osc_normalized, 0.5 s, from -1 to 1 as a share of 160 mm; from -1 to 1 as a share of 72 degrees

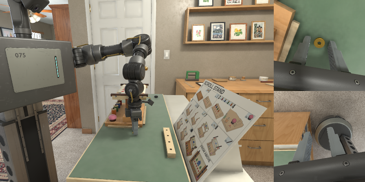R 400 -399 264, 0 0 -100, -81 -59 0, 31. L 475 213 35, 0 0 -100, 63 -78 0, 35. Base. Camera 811 -363 399, -47 85 -24, 87 49 -1

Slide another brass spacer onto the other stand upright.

[0.000, 0.000, 0.000, 0.000, 0.000, 0.000, 0.43, -0.003, 0.000, -0.021, 0.000, 0.000, 0.000, 0.99, 0.000, 0.000, 0.000]
